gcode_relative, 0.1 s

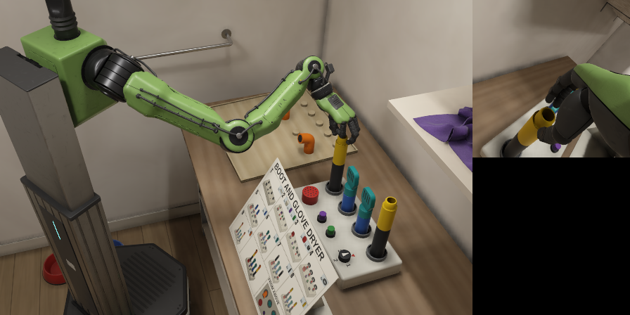R 479 -626 285, 6 -12 -99, -17 -98 11, 42, tips 15 18 125, 24 75 125, 7 75 125, -10 40 65. Base. Camera -558 -1097 1187, 57 48 -67, 64 -77 -2

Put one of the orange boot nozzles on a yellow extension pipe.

G91 G1 X-1.1 Y-2.2 Z7.0 A-0.2 B-1.3 C-1.5 S52.1
M100 (thumb) 0.0 -3.1 0.0
M100 (index) 0.0 2.0 0.0
M100 (middle) 0.0 2.0 0.0
